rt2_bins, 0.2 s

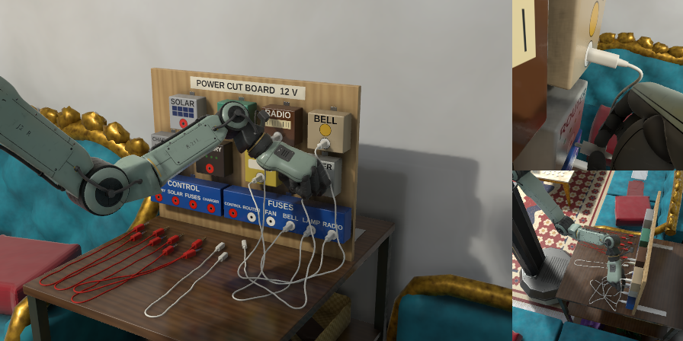R 763 -336 188, 42 -12 -90, -6 -99 10, 0, tips 23 43 129, 24 68 131, 8 55 75, -14 53 67. Base. Camera -471 -949 694, 81 50 -31, 52 -85 -1

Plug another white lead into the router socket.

0 132 128 128 128 128 128 255 128 129 128 128 128 128 128 128 128 128 127 128 128 128 128
